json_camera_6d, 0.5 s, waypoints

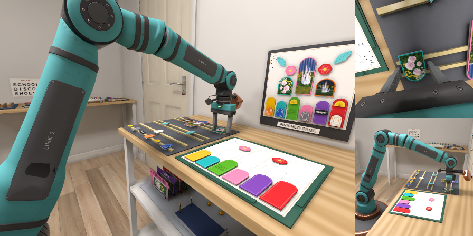R 213 49 797, -1 97 23, -61 -19 77, 69. Base. Camera 249, 1 -97 -23
{"arm": {"position": [0.213, 0.049, 0.797], "rotation": [-0.791, 0.135, -0.597, -0.612, -0.185, 0.769], "gripper": 0.069}, "base": [0.000, 0.000, 0.000]}

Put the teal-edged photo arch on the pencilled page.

{"arm": {"position": [0.212, 0.040, 0.794], "rotation": [-0.792, 0.128, -0.596, -0.610, -0.188, 0.770], "gripper": 0.051}, "base": [0.000, 0.000, 0.000]}
